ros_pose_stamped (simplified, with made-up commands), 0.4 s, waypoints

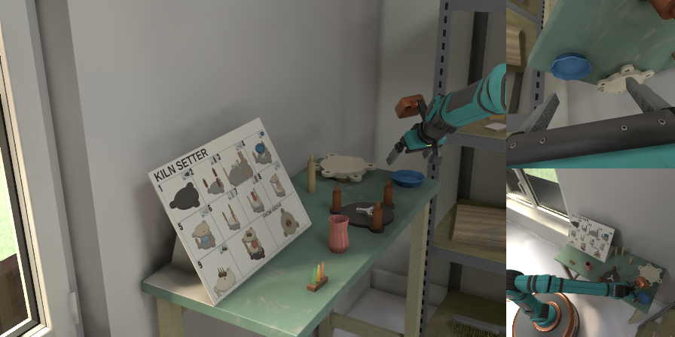R 789 -184 110, 66 1 -75, 0 100 1, 110. Camera -683 848 789, 87 -33 -37, -37 -93 -3
pose: {position: {x: 0.7894, y: -0.1837, z: 0.1102}, orientation: {x: 0.001, y: 0.936, z: 0.004, w: 0.352}}
gripper: {position: 0.1099}

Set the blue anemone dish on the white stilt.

pose: {position: {x: 0.8141, y: -0.2192, z: 0.0602}, orientation: {x: 0.075, y: 0.931, z: -0.029, w: 0.356}}
